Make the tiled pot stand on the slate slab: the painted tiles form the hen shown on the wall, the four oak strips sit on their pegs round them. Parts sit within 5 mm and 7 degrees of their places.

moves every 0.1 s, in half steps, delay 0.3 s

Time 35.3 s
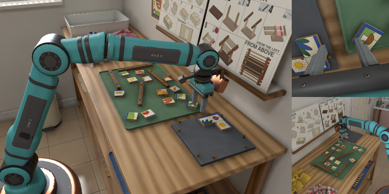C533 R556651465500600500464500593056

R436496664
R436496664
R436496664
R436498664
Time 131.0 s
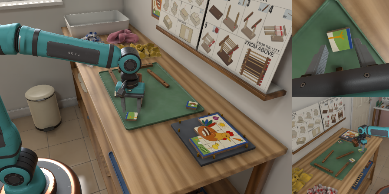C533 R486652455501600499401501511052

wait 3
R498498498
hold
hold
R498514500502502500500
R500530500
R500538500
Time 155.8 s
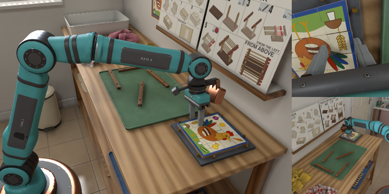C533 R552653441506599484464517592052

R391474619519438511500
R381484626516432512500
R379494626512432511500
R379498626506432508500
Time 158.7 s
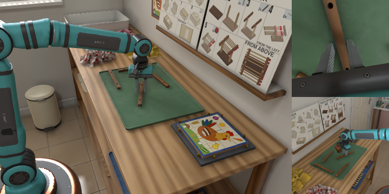C533 R495656502500600500400500504026

R498500500500500500490
hold
hold
hold
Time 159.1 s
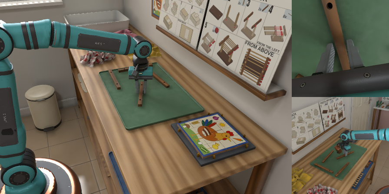C533 R495657502500600500400500504026

R498494500
R498474500
R500448496
R507430482500498500500
R517426461500496500500
R537442423500490500500
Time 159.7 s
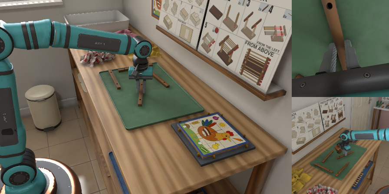C533 R495657502500600500400500504018

R555458388500484500500
R570476359500482500500
R575488347498480500500
R578496343498480500500
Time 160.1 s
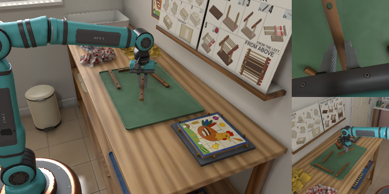C533 R497647497500600500400500502018

R578498342498480500500
R579498342498478500500
R577498344498478500500
R578498344498478498500
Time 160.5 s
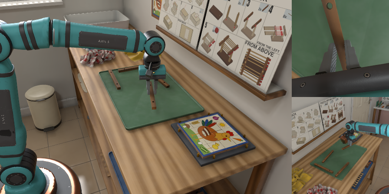C533 R509644475500600501400500491018

R577498343498480498500
R576498342498480498500
R574498347498480500500
R568508363498482499500
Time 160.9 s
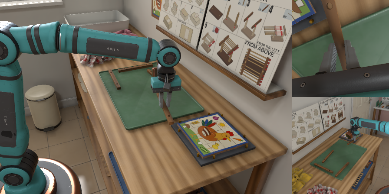C533 R522644450500600501402500479018

R555518385498484499500
R540530416498488499500
R526534444
R514526469
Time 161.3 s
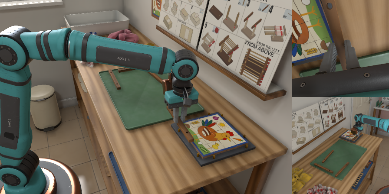C533 R534644426500600501405500469018

hold
hold
hold
hold
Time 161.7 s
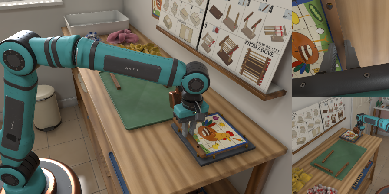C533 R539649415500600500407500464018

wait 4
R497504501
R497512501
R497516501
R497516501
R497514501
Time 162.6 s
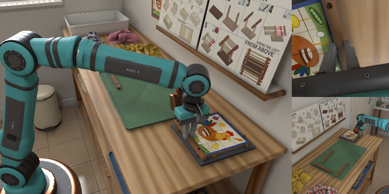C533 R540650414500600500407500464018

R497516501
R497514501
R497510501
R496504500
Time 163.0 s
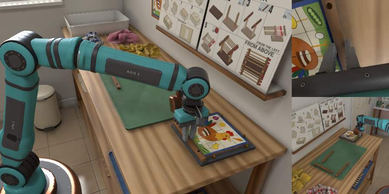C533 R540653414500600500407500464018

hold
hold
hold
R498498499500500500508
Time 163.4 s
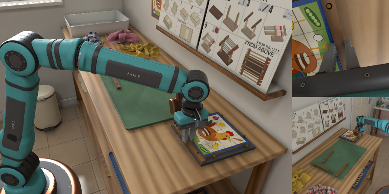C533 R540655414500600500407500464018

hold
R498498499
hold
R498488499
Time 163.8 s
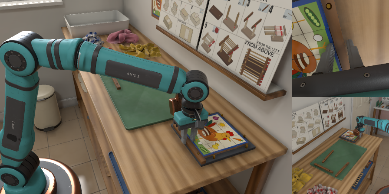C533 R540656414500600500407500464026

R497472501
R492452510
R480438524
R459438555
R435450595
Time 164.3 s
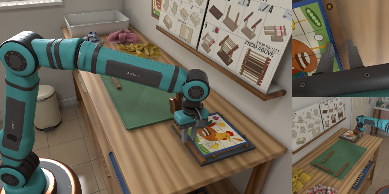C533 R540654414500600500407500464026

R413468629
R400482648
R396490653
R396496653
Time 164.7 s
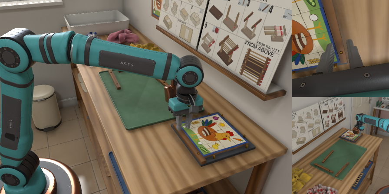C533 R534645423500600500407500464026

R395498654502502501500
R395498655
R393498656
R394498654
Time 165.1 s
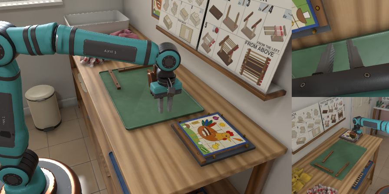C533 R518644447500600499407500464026

R394498655
R395498655
R394498655
R394498657
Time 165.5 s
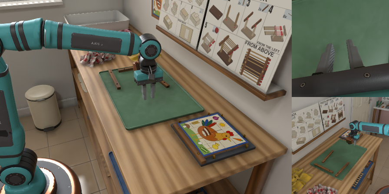C533 R501644472500600499406500465026

R394498657502502501500
R394498657
R395500655
R396504655
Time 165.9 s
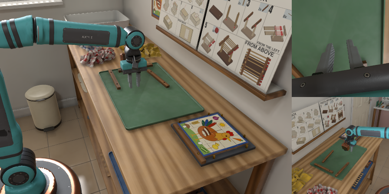C533 R485644496500600499406500465026

R402512645
R414524628
R434534599
R453540570
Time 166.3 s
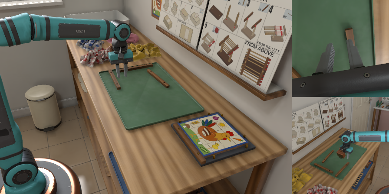C533 R469644521501600499406500466026

R470534542
R484522520
hold
hold
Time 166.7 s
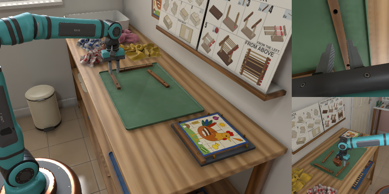C533 R458650537500600500406500466026

hold
R500498500
hold
hold
R501498498
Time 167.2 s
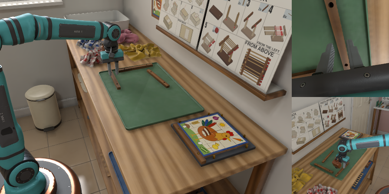C533 R457652538500600500406500466026

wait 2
R501514498
R499530497500502500500
R499536497
R498528499
R498514499
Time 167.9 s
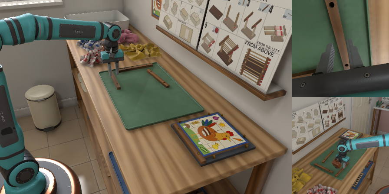C533 R458653538500600500406500466026

R498506499
hold
R499500497500500500490
hold
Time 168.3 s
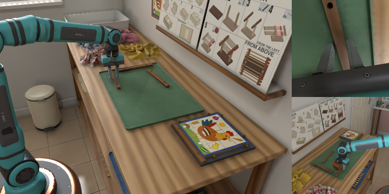C533 R457657538500600500406500466026

hold
hold
R500494500
R500472500
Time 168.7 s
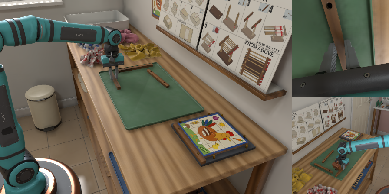C533 R457658538500600500406500466018

R501448496
R512430485
R530428470
R566442441
R599458414
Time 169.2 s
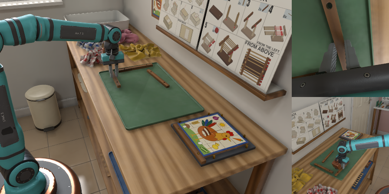C533 R458652538500600500406500466018

R622476391500498500500
R632488381
R635496379
R636498379
